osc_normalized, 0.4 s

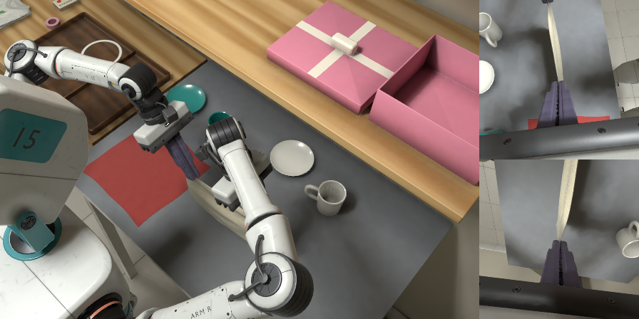R 428 -231 179, 2 -34 -94, 100 4 0, 2. L 420 -25 180, 1 -48 -88, -100 -4 0, 2. Camera 41 -532 1140, 42 38 -82, 67 -74 -1

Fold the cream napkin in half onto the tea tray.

[0.157, 0.348, 0.001, 0.000, 0.000, 0.190, 0.94, 0.004, 0.325, 0.001, 0.000, 0.000, 0.190, 0.98]
